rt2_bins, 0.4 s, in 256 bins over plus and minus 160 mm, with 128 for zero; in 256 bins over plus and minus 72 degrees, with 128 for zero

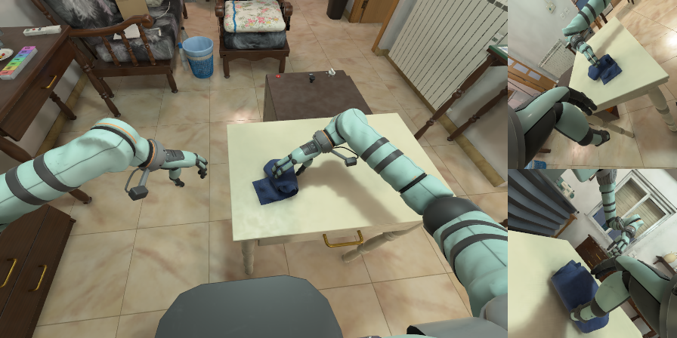R 450 -146 839, -9 37 -92, -23 89 38, 68, tips 13 -1 104, 17 80 105, 4 81 105. L 423 113 897, 0 0 -100, -45 89 0, 40, tips 12 -13 105, 18 -66 106, 3 -66 105. Base. Head -6 49. Camera 135 -8 1354, 55 -7 -83, -10 -99 1

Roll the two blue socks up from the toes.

0 126 128 119 128 128 124 84 128 133 128 128 122 128 128 122 128 128 128 128 128 128 128 128 128 128 128 128 128 128 128 128 128 128 128 128 128 128
